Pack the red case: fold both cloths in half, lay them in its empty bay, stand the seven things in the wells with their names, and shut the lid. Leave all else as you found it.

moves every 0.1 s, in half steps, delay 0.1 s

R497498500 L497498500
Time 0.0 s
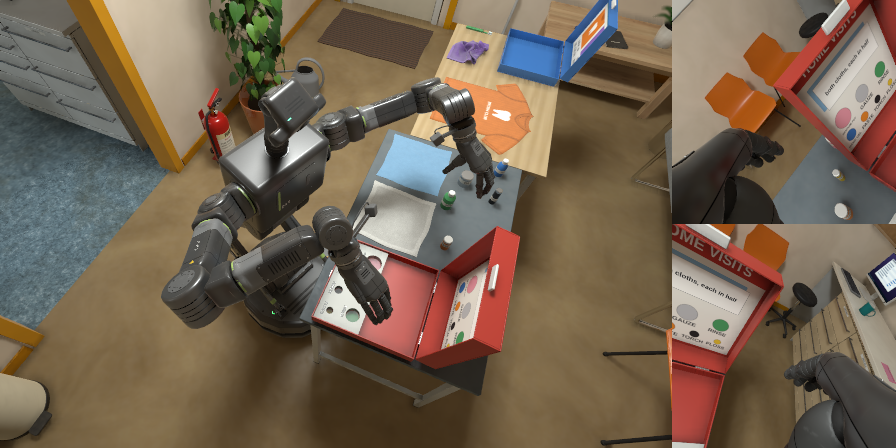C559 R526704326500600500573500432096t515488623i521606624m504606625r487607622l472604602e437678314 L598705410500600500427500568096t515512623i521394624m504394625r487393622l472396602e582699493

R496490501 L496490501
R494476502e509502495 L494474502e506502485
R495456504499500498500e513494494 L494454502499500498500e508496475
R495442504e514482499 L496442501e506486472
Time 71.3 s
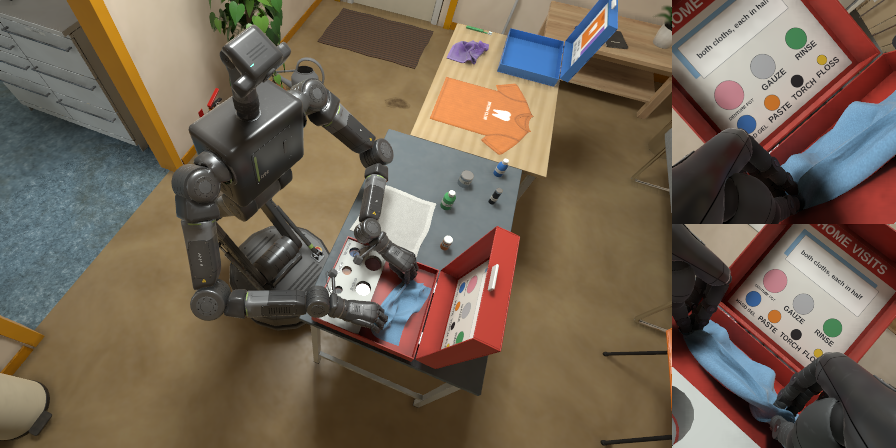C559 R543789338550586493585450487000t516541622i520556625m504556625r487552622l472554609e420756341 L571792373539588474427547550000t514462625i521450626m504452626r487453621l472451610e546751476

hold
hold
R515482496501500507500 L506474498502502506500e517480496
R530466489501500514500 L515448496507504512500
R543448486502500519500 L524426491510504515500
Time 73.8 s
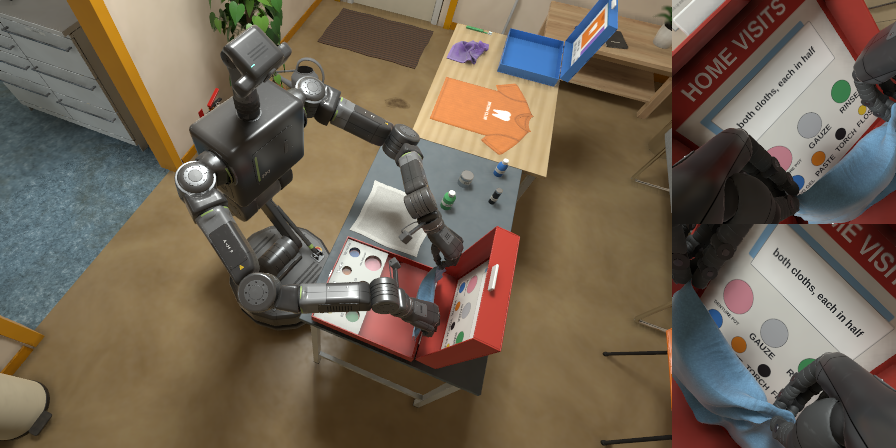C559 R570758328514599498598486485000t516541622i520556625m504556625r487552622l472554609e461719333 L587745365511599491423514562000t514462625i521449626m504452626r487453621l472451610e561720462

hold
hold
hold
hold
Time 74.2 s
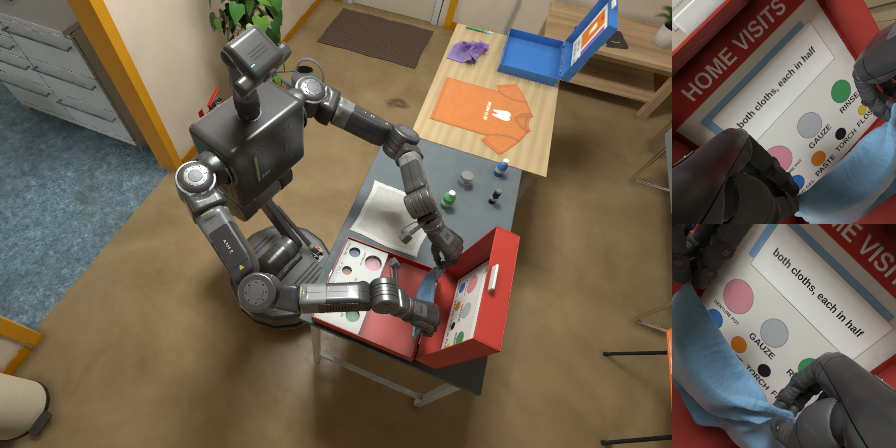C559 R570759328514599498598486485000t516541622i520556625m504556625r487552622l472554609e461719333 L587745365511599491423514562000t514462625i521449626m504452626r487453621l472451610e561720462

hold
hold
hold
hold
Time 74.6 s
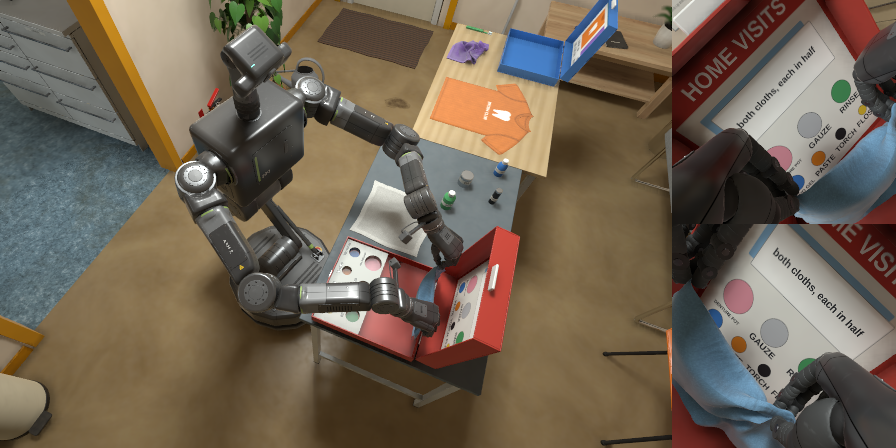C559 R570759328514599498598486485000t516541622i520556625m504556625r487552622l472554609e461719333 L587745365511599491423514562000t514462625i521449626m504452626r487453621l472451610e561720462

hold
hold
hold
hold
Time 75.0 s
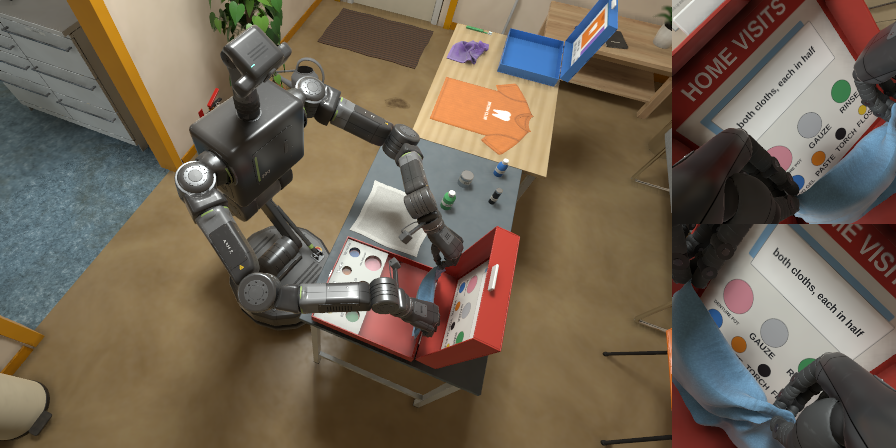C559 R570759328514599498598486485000t516541622i520556625m504556625r487552622l472554609e461719333 L587745365511599491423514562000t514462625i521449626m504452626r487453621l472451610e561720462

R496506501 L493514503
R496516501 L489530506
R496522501499500498500 L486542509
R497522500 L488540507
R499520498 L489542506
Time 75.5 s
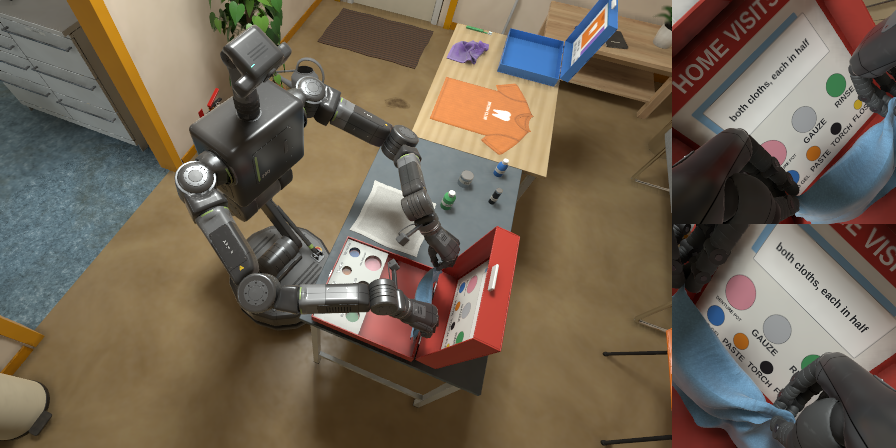C559 R570762328515599498598485486000t516541622i520556625m504556625r487552622l472554609e461721333 L585751366511599492423514562000t514462625i521449626m504452626r487453621l472451610e560724464

R500520497 L494542505
R503518497500500497500 L497544503e497516505
R503516497 L500544503
R503514497500500497500 L501542502
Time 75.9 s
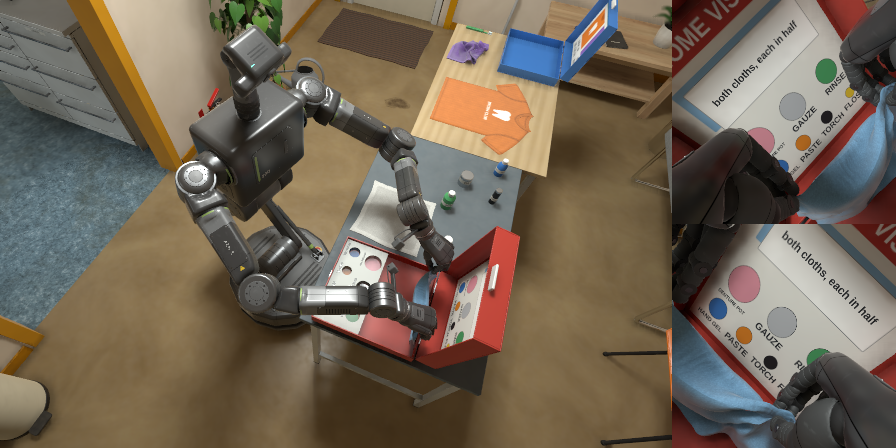C559 R571766327516599498598484486000t516541622i520556625m504556625r487552622l472554609e461723334 L585760367511599492423514562000t514462625i521449626m504452626r487453621l472451610e559728465

R503510497500500497500 L503538500
R502506499 L501524502
R500502500499500498500
R498498501 L498498501
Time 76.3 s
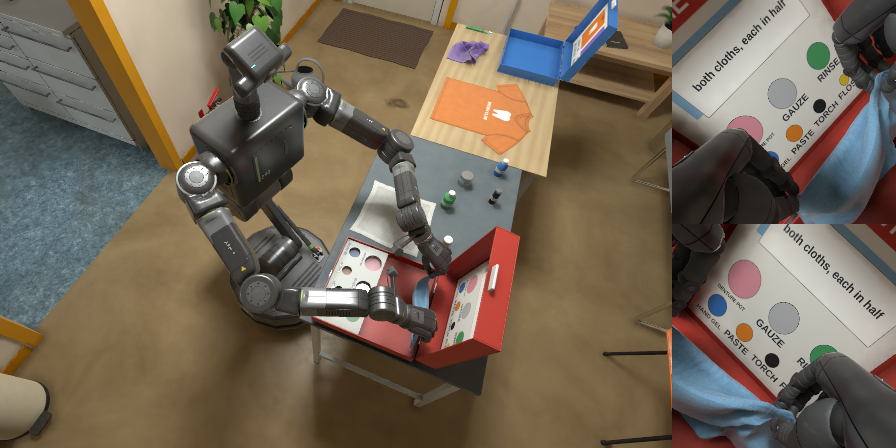C559 R571768326517599498597483485000t516541622i520556625m504556625r487552622l472554609e461723334 L585766367511599492423514562000t514462625i521449626m504452626r487453621l472451610e558730466

hold
hold
hold
hold
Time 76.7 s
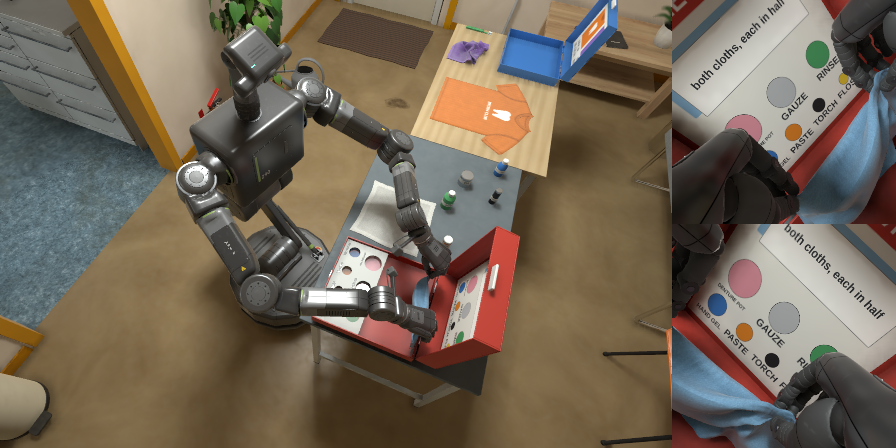C559 R571768326517598497597483486000t516541622i520556625m504556625r487552622l472554609e461724334 L585766367511599491423514562000t514462625i521449626m504452626r487453621l472451610e558730465

hold
R500496500 L511494494499500498500
R503496500 L522492490
R504498499 L531492485497500497500
R504498499 L531498485497500497500
R503500497 L529506484496500495500
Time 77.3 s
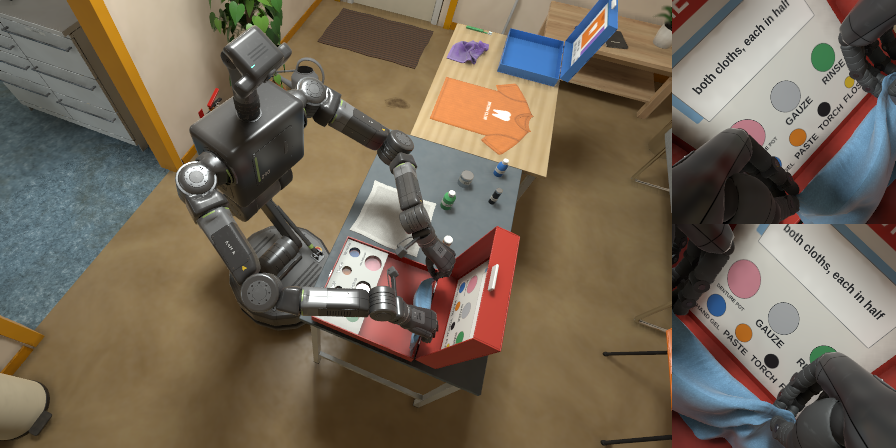C559 R572768326517598497597483486000t516541622i520556625m504556625r487552622l472554609e462723335 L590766365512599491423515562000t514462625i521449626m504452626r487453621l472451610e558729463

R500500500500500497500 L521514488
R493506501 L509524495496500495500
R487508503499500496500 L497530503496500495500
R482512507499500496500 L485530510495500494500
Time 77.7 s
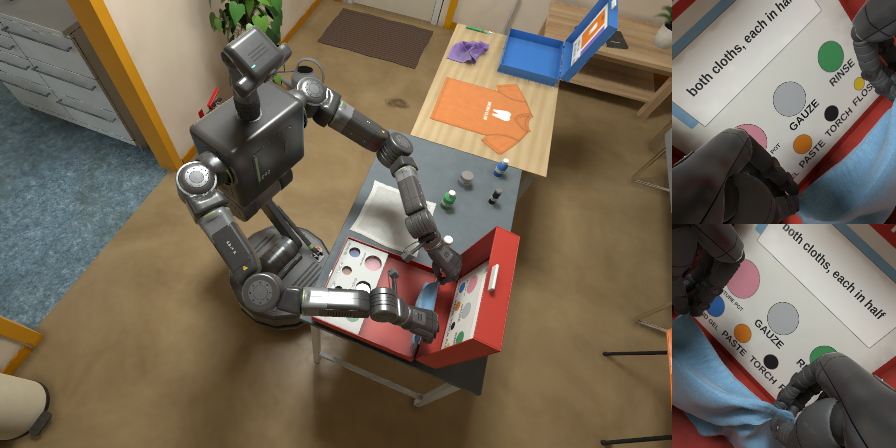C559 R572769326518598498597481485000t516541622i520556625m504556625r487552622l472554609e461724334 L594769362514598489423518561000t514462625i521449626m504452626r487453621l472451610e557731462

R478512510499500493500 L477524513495498494500
R475514510499500493500 L471522516495498494500e496518521
R472514510499500493500e467512485 L470520517495498494500
R470516511498500494500e467506485 L470520517495500494500
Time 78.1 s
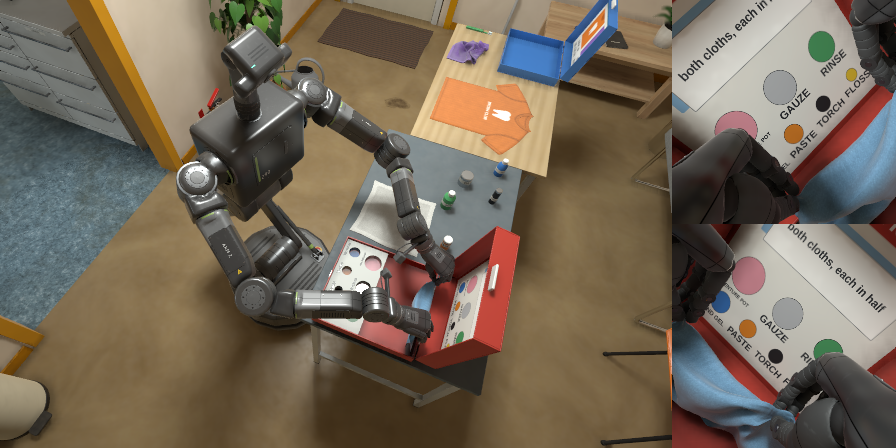C559 R569772327523597497596477486000t516541622i520556625m504556625r487552622l472554609e455728332 L590774364518597486423523560000t514462625i521449626m504452626r487453621l472451610e556735466

R470514511499500493500e467504485 L470520517495500494500
R473514511501500494500 L471518516496498495500
R476514509501500494500 L474516513496498495500
R485506507 L484510508
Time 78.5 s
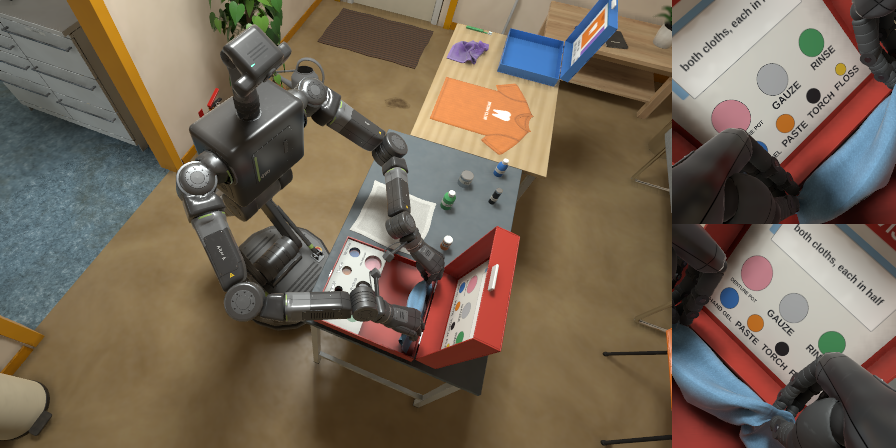C559 R564775329526596496595473486000t516541622i520556625m504556625r487552622l472554609e449729330 L584778367522596483424528559000t514462625i521450626m504452626r487453621l472451610e554739470

hold
hold
hold
hold
L498496501
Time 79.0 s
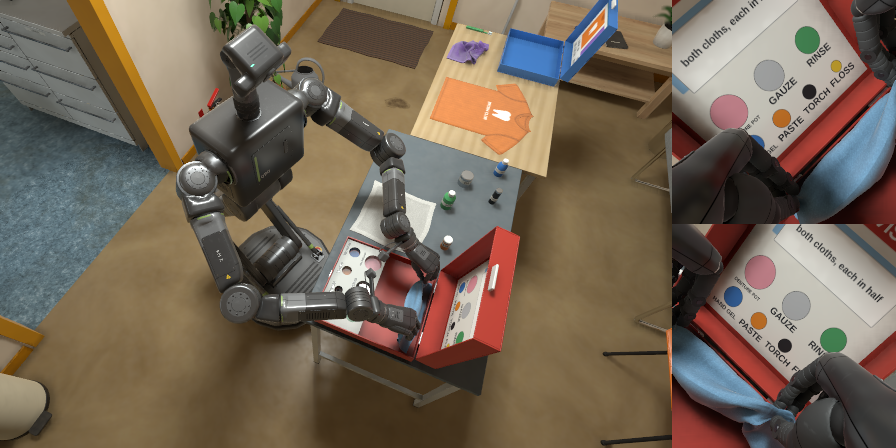C559 R562776330528596496595472486000t516541622i520556625m504556625r487552622l472554609e448730329 L583779368523596482424529558000t514462625i521450626m504452626r487453621l472451610e554740471

hold
R494500505499500498500 L495500504500500497500
R482508510498500494500 L488506507498500494500
R470518511497500490500 L478514510494500492500
R466522512498500488500 L473516511492500491500
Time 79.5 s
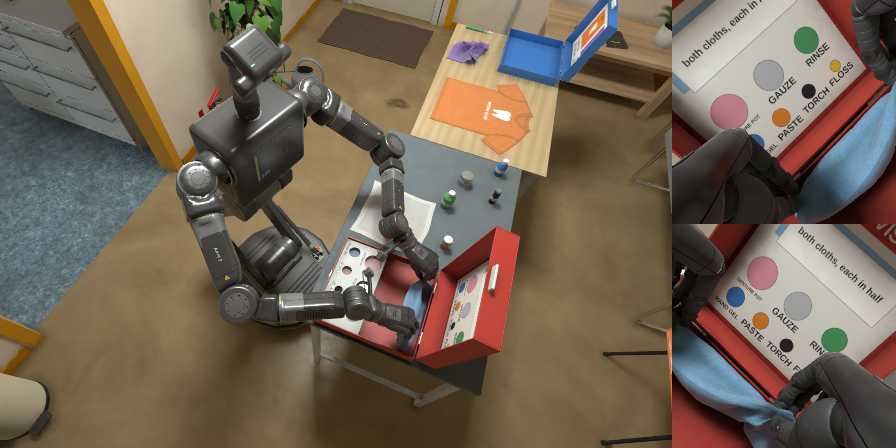C559 R560778331531595495594469486000t516541622i520556625m504556625r487552622l472554609e444732329 L582781369526595481425532558000t514462625i521450626m504452626r487453621l472451610e553741472

R465520513499500486500 L472516513494500492500
R465520513499500486500 L474514513494500492500
R465522513499500486500 L474516513494500492500
R467522514498500488500 L473516511492500491500
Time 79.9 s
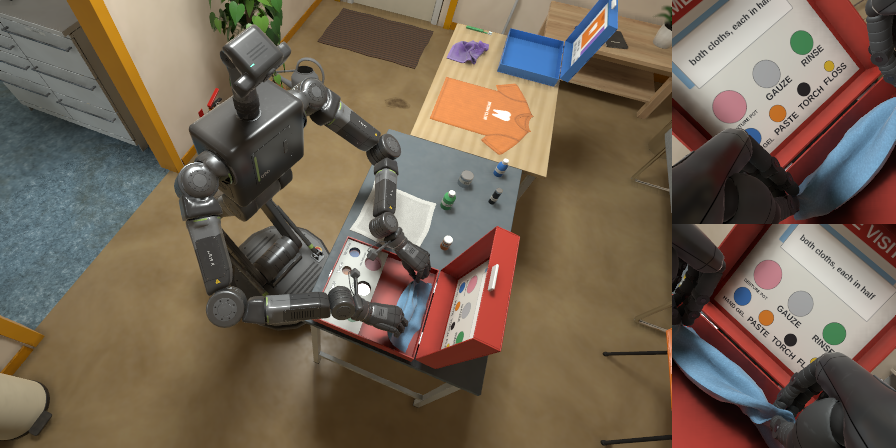C559 R554782333539592494591460487000t516541622i520556625m504556625r487552622l472554609e435739330 L577784371531592477427539556000t514462625i521450626m504452626r487453621l472451610e550746476

R467522514498500488500 L475514510492498491500
R469522512498500488500 L476514512494498492500
R475518510500500490500 L479510509495498494500
R485508507
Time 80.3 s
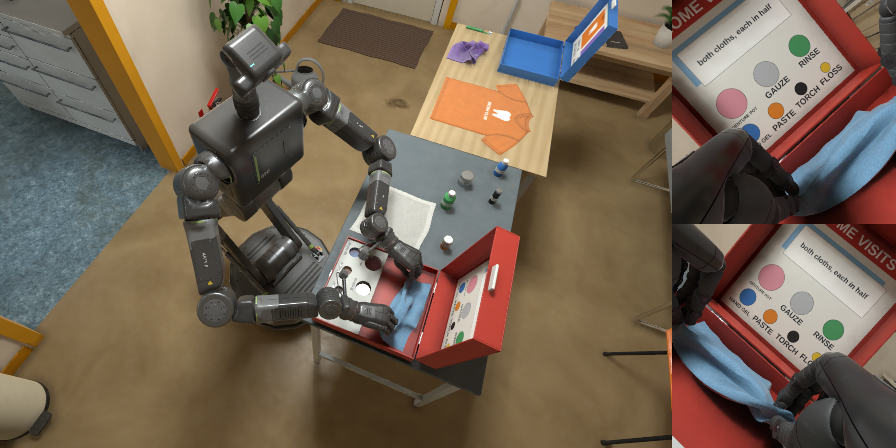C559 R548786335546589493588454487000t516541622i520556625m504556625r487552622l472554609e427746333 L573787373536589473429545554000t514462625i521450626m504452626r487453621l472451610e547750478

hold
hold
hold
L498498501
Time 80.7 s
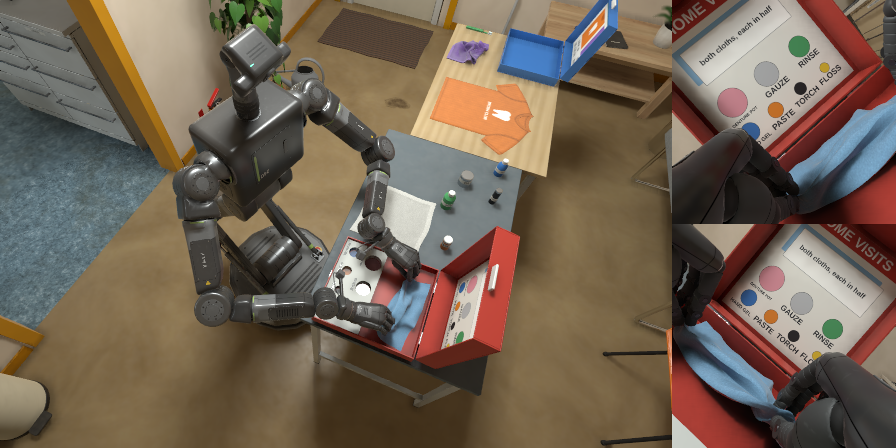C559 R548787335546588494587453487000t516541622i520556625m504556625r487552622l472554609e427747333 L572787373536589473429545553000t514462625i521450626m504452626r487453621l472451610e547750478

hold
R492502506499500496500e490518513 L492502506499500496500
R485506510498500494500e477536526 L483506511498500494500
R479510515499500493500e471546534 L476510515495502494500
R479506512498500491500e474542534 L474508516495500494500e494508515
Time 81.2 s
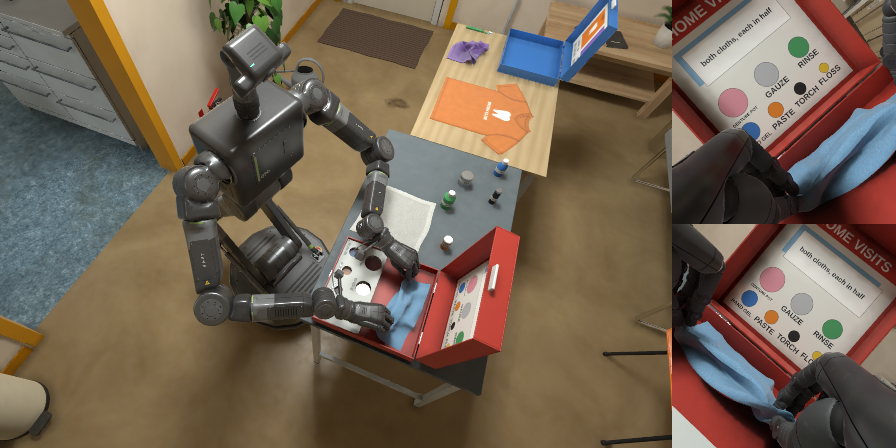C559 R546787336548587493586451487000t516541622i520556625m504556625r487552622l472554609e423752337 L570788374538588472430548553000t514462625i521450626m504452626r487453621l472451610e546752480

R486504509e482528525 L482506512e498504510
L492500506499500498500e500500503
R498498501
hold
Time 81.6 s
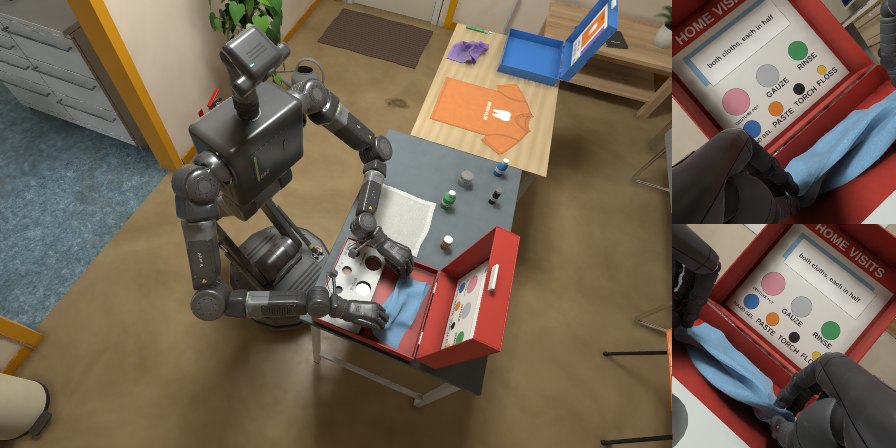C559 R544788338551585493585448488000t516541622i520556625m504556625r487552622l472554609e421755340 L568789376540587470431550552000t514462625i521450626m504452626r487453621l472451610e546752481

R498498501
hold
Rt500502499i500498499m500501500r500502500l500501500 Lt501489496i500506498m500502499r500498501l499498500
R497498503t500489502i501510501m500511501r499514502l498511502 L497498503t501503500i501491502m499487502r499485503l496488503
R495498504t499472503i501526502m500520502r500526501l498522503 Lt500524500i500475502m499468501r498469502l496471502
Rt499465502i500531501m500530501r500533499l501529500 L497498503t501534499i500466500m500466500r499463500l500464499
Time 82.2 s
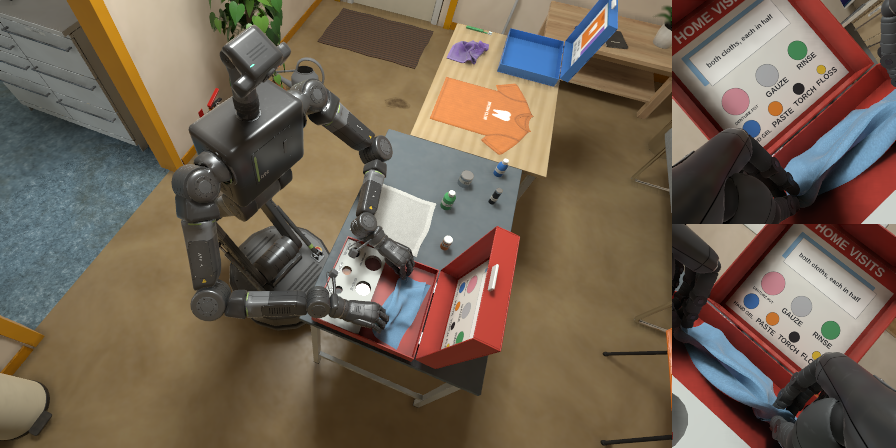C559 R544788338551586493585448487011t516536623i521561625m504562625r487561623l471561611e421755340 L568789376540587470431550552002t515463625i522447627m504445627r487444624l469443612e546752481

Rt500474500i500522499r501524498l501521498 Li499473498r501475498l503475498
Rt500485499m500513499l501514497 Lt500515499i499482497m500486498r502487498l502487497
Rt501488499l501508498 Lt499509500r501495498l503494498
R496504501t501487499 Lt499508500
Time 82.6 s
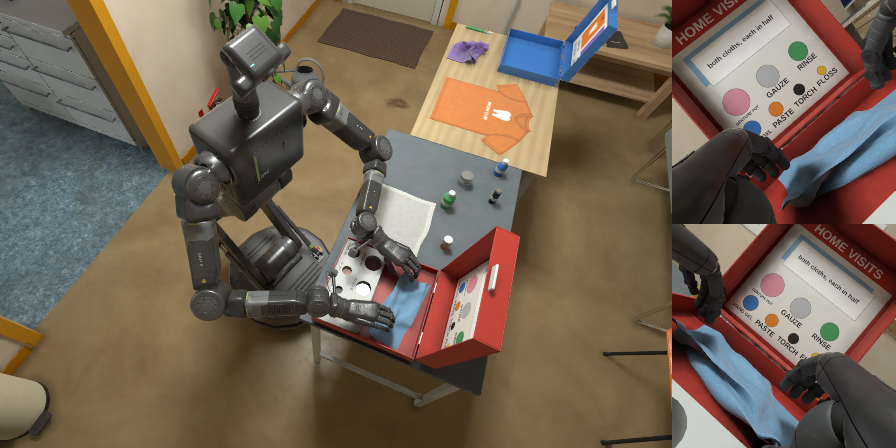C559 R544787338552585493584448488061t514513625i521588625m504589626r488589622l471589609e421755340 L568789376540587470431550552062t516490624i521413626m504413626r487412622l471414610e546752481

R494500502t501485498i500501500 L497496503t499509499
R493486501t501484498 L497482503t499510499
R493470501t501483498 L497464503
R493456501t501484499 L497448500t500503500
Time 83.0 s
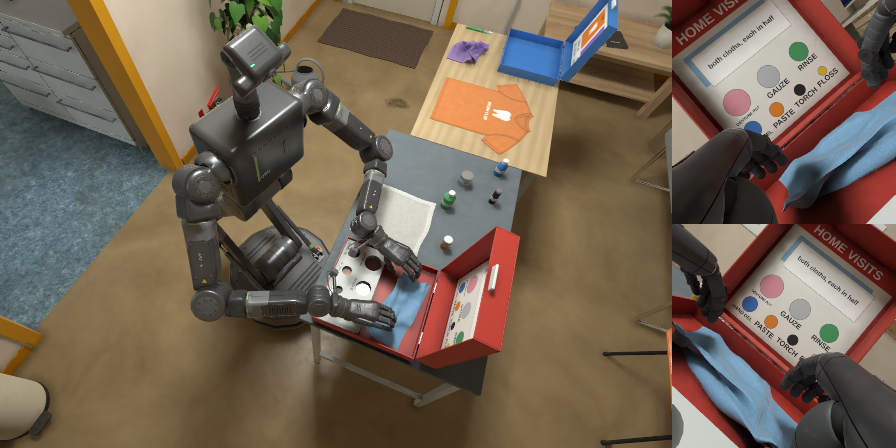C559 R544785338551585493585448488067t515507624i521589625m504589626r488590622l473590609e421754339 L568787376540587470431550552072t515498624i521411625m504411625r487410621l473409609e546751481

R495450504 L497446500t500497500
R497454503t501495500 L498454501
R500464500t500506501 L500466503t500497500
R500480500t499509501 L501482502
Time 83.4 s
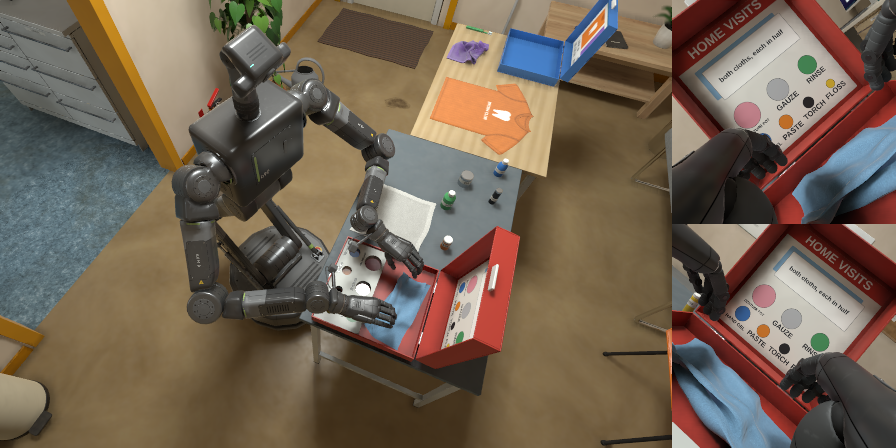C559 R543777338551586492585448487080t516495623i521589625m504589626r488590622l473590609e420751336 L567778376540587470431550552071t515497624i521411625m504411625r487410621l473409609e548749481

Rt499508501
hold
Rt500502500
R500496503 L498496501
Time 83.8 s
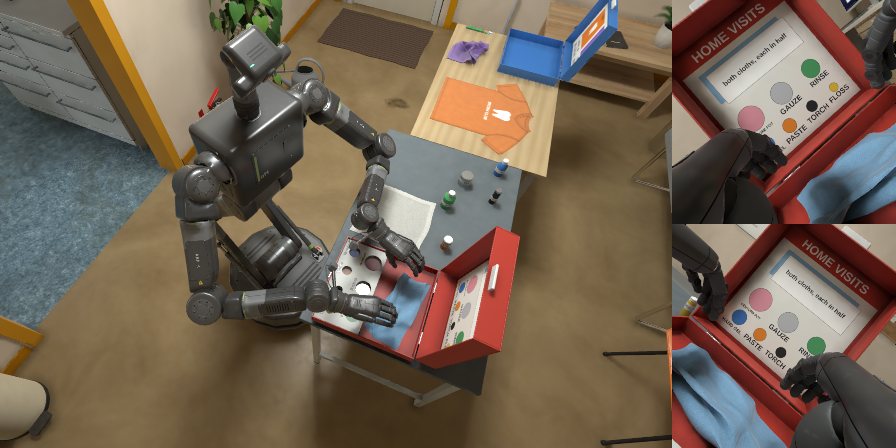C559 R544776338551586493585448487071t515504624i521589625m504589626r488590622l473590609e420751336 L567777376540587470431550552071t515497624i521411625m504411625r487410621l473409609e548749481

R500476503 L498480504e510490500
R500450503 L498460507e516482500
R498422507500498503500 L499438524501502502500e523472515
R497408513501494507500 L500428544504502505500e525464534
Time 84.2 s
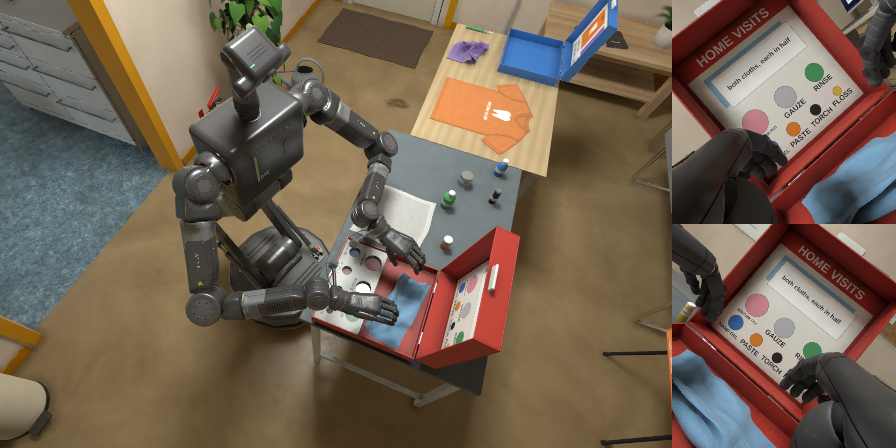C559 R544768338551586493585449488070t515504624i521589625m504589626r488590622l473590609e421748334 L567771377540587470431550553071t515497624i521411625m504411625r487410621l473409609e551746482

R497420528502492512500 L502438576506504508500
R500446544501492514500 L507462600509506511500
R503478564501496517500 L515490617511506514500
R506494577502500519500 L520504620511506514500
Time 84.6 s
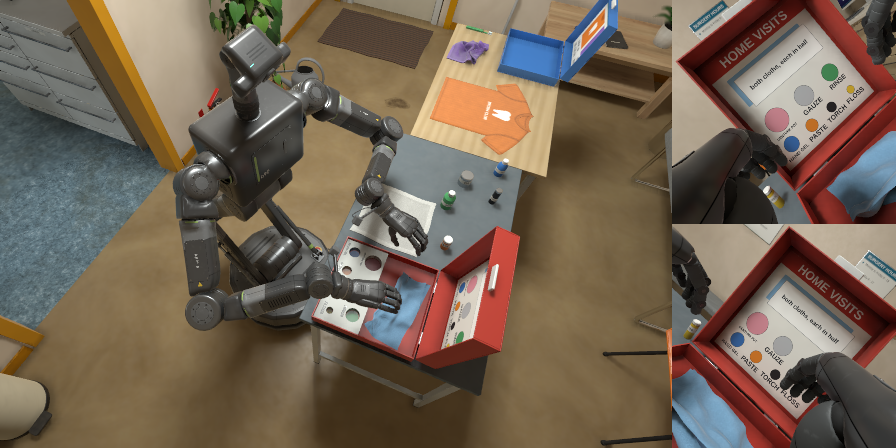C559 R543758345543590496590456491070t515504624i521589625m504589626r488590622l473590609e426741329 L569763394533591474430542557071t515497624i521411625m504411625r487410621l473409609e555738498

R509506593502506519500 L526514618511504514500e498436621
R509510606502510519500 L529520615511502514500
R511512618502514519500e585536557 L534522612511502514500
R513512621502516519500 L535522606511500514500
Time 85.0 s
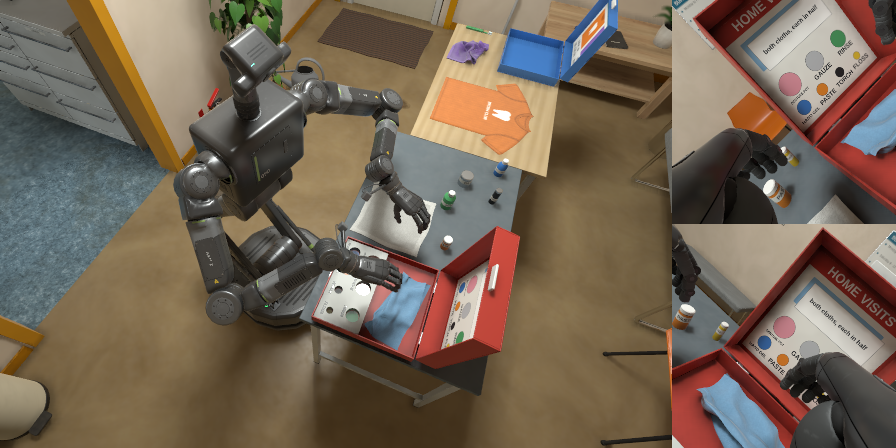C559 R545760365532595495594468485070t515504624i521589625m504589626r488590622l473590609e440746336 L574767416524595480428531562071t515497624i521411625m504411625r487410621l473409609e553726520

R517514623504516517500e596510561 L534520599511500514500
R519512621504516517500e601478544 L530522594511500514500
R522512619504514517500e607452537 L528520591511500514500
R522512616504510517500e607440539 L522520588511498514500
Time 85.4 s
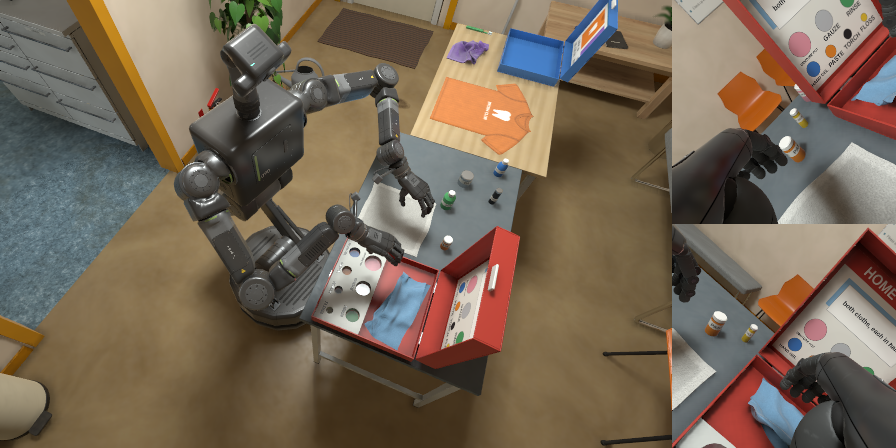C559 R549762388520598495595480475070t515504624i521589625m504589626r488590622l473590609e459744346 L580771435515598487425520564071t515497624i521411625m504411625r487410621l473409609e548713535

R529514615504504517500e605430546 L515518585511498514500
R535516613505500519500e599426556 L506520583513498513500
R539530602505494519500e587428556 L494524575513498513500
R539550587505488516500e570438554 L485532564511498514500
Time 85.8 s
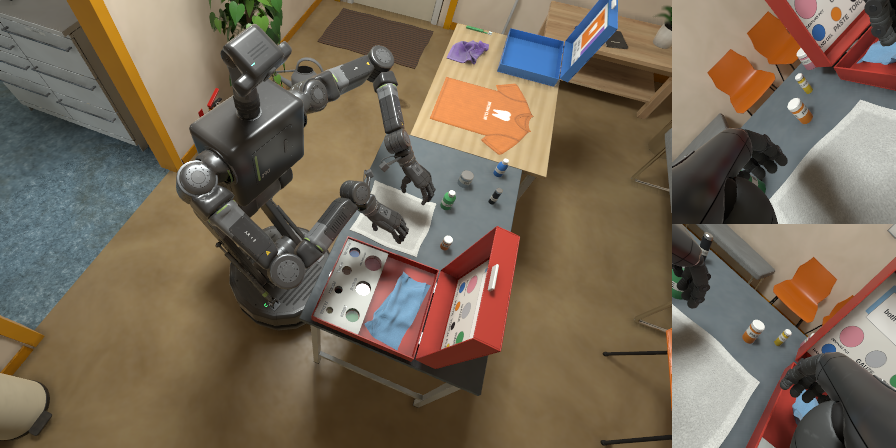C559 R555767410507600497596492473070t515504624i521589625m504589626r488590622l473590609e478730356 L582776452506600495423508564071t515497624i521411625m504411625r487410621l473409609e543704542

R532568559504488512500e541470544 L484538547509500511500
R519578533503490507500 L487540526
R509574514 L492536512
R501562504 L494528502501500502500
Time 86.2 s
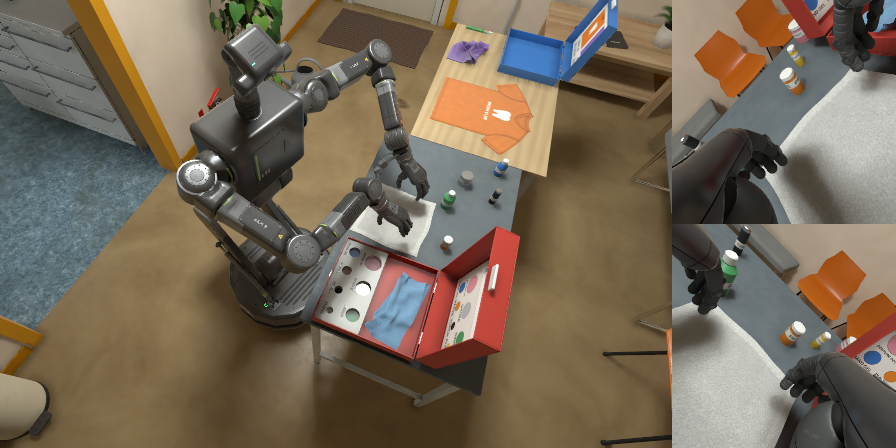C559 R560781419501600499598499479070t515504624i521589625m504589626r488590622l473590609e483728363 L580783459501600499423502564071t515497624i521411625m504411625r487410621l473409609e542702544

R500534500 L497516500
hold
hold
L497498500
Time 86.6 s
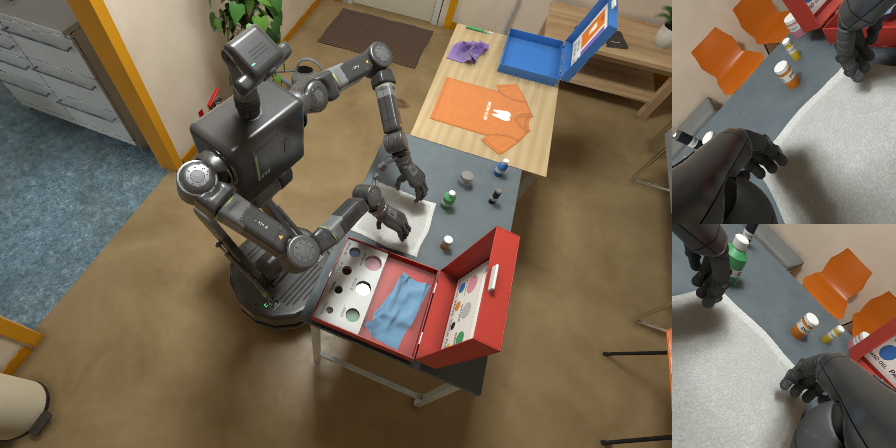C559 R560785419501600500598499480070t515504624i521589625m504589626r488590622l473590609e483730364 L579786459501600499423501564071t515497624i521411625m504411625r487410621l473409609e542703543

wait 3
R497498497 L497496497
hold
hold
R499498498 L499498498
hold
hold
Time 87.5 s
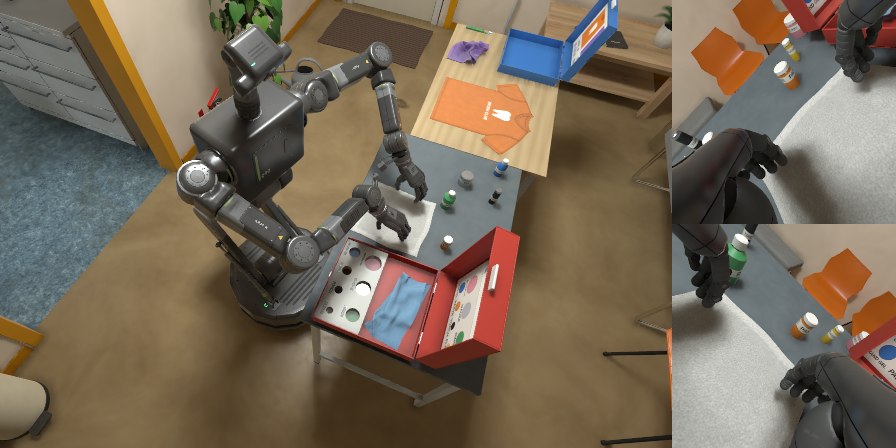C559 R560785418501600500598499480070t515504624i521589625m504589626r488590622l473590609e482731363 L579786458501600499423501564071t515497624i521411625m504411625r487410621l473409609e542703543

R497516500 L500514497
R496532498500502500500 L502530496500502500500
R496542498 L499540496
R497536500 L499536498
R499528498 L499526498
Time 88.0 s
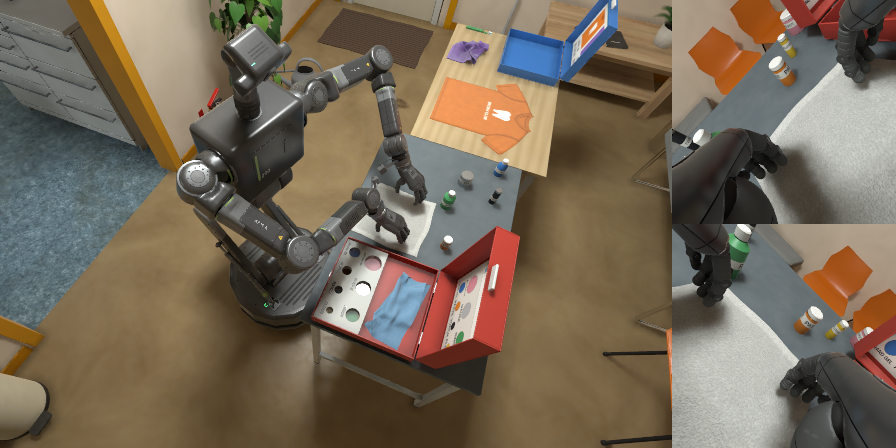C559 R560791418501600500598499479070t515504624i521589625m504589626r488590622l473590609e482733365 L580791458500600499424501565071t515497624i521411625m504411625r487410621l473409609e543707542

R497518500 L499516498
L499508498500502497500
hold
Lm501500500
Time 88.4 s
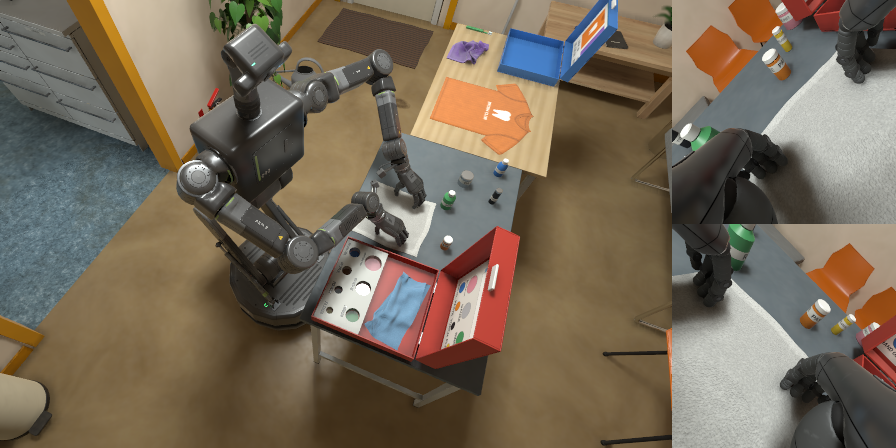C559 R560795418501600500598499479070t515504624i521590625m504589626r488590622l473590609e481734365 L580794458501600499424502565071t515497624i520411625m503411625r487410621l473409609e544709541

Lt500499500i501500500
Lt500499501
R499500498t500506500i500494500m500495499r500495500l500496500 Lt500493500i500506500m500505500r500506500l500505501
Rm500495500l500496500
Ri500494500m500495500r500495500l500497500 Lt500495500i500506500m500505500r500506500l500505500
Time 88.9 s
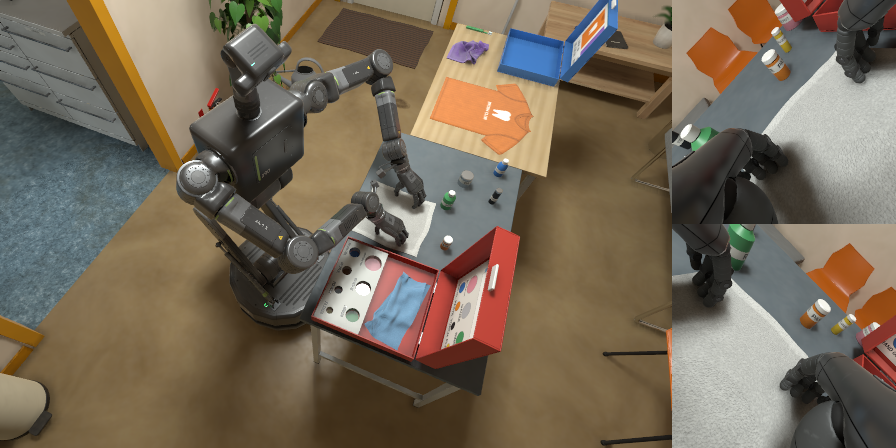C559 R560795418501600500598499479065t515506624i521585625m504587625r488586622l473585610e481734365 L580794458501600499424502565066t515494624i521414625m504413625r487415621l473413610e544709541

Rt500506500i500494500m500495500r500495500l499501499 Lt500494500i500506500m500505500r500505500l500504500
Rm500495500r500495500l499503498 Lt500494500m500505500r500505500l500504500
Rt500506500i500495500m500495500r500495500 Li500506500m500505500r500505500l500504500
Rt500506500i500495500m500495500r500495500l499508498 Lt500494500m500505500r500505500l500504500
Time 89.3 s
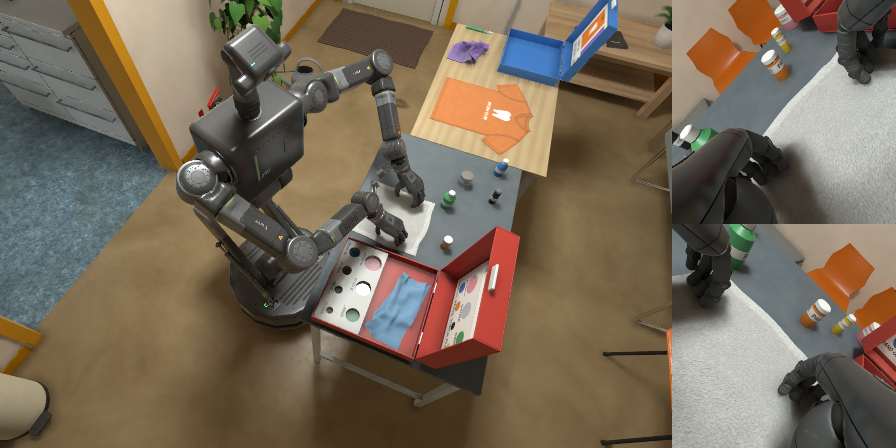C559 R560795418501600500598499479058t515509624i521580625m504583625r488580622l474583611e481734365 L580794458502600499424502565058t515491624i521419625m504417625r487421621l473419609e544709541

Ri500495500m500495500r500495500 Lt500494500i500505500m500505500r500505500l500503500
Rt500505500i500495500m500495500r500495500 Lt500494500i500505500m500505500r500505500l500504500
Rt500505500i500495500m500495500r500495500 Lt500494500i500505500m500505500r500504500l500504500
R499500498500502500500t500505500i500495500m500495500r500495500 Li500505500m500505500r500505500l500504500
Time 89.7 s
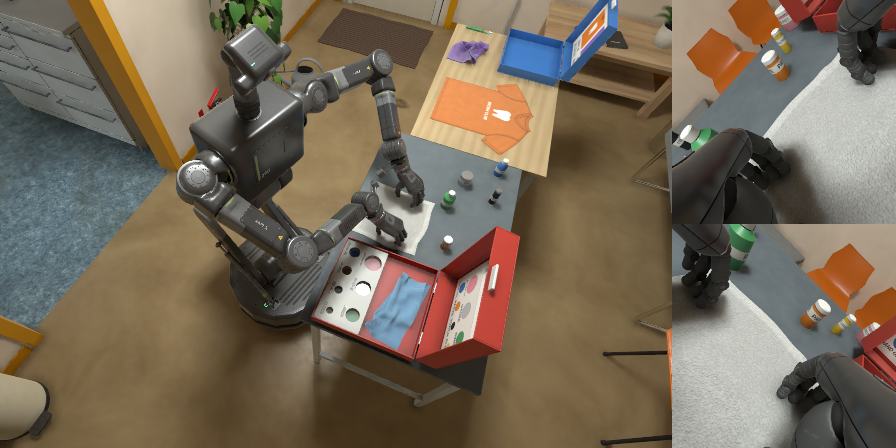C559 R560795418501600500598499479050t515512624i521575625m504579626r488574622l473590609e481734365 L580794458502600499424502565051t515488624i521424625m504421626r487427621l473424609e544709541

Rt500505500i500495500m500494500r500495500 Lt500494500i500505500m500505500r500504500l500504500
Rt500505500i500495500r500495500 Li500505500m500506500r500504500l500504500
Rt500505500i500495500m500494499r500495500 Lt501494500i500505500r500504500l500504500
Rt500505500i500495500m500494499r500495500 Lt501494500i500505500m500506499r500504500l500504500
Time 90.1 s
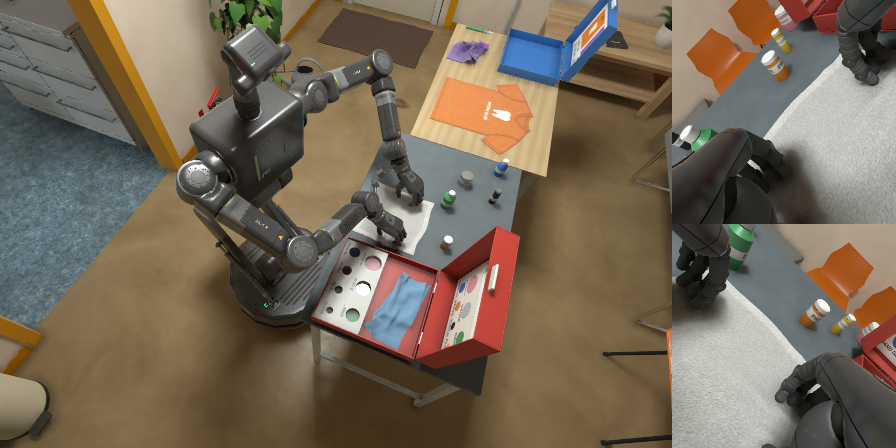C559 R560794418501600500598499478043t515515624i521570625m504576626r488568622l472590609e481734365 L580794458502600499424502565044t515485624i521429625m504424626r487432621l473428609e544709541

Rt500505500i500495500m500494499r500495500 Li500505500m500506499r500504500l500505500
Rt500505500i500494500m500495500r500495500 Lt500494500i500506500m500506499r500504500l500505500
Rt501506500i500494500m499495500r500495500 Lt500494500i500506500m500506500r500504500l500505500
Rt501506500i500494500m499495500r500495500 Lt500493500i500507500m500505500r500504500l500506500
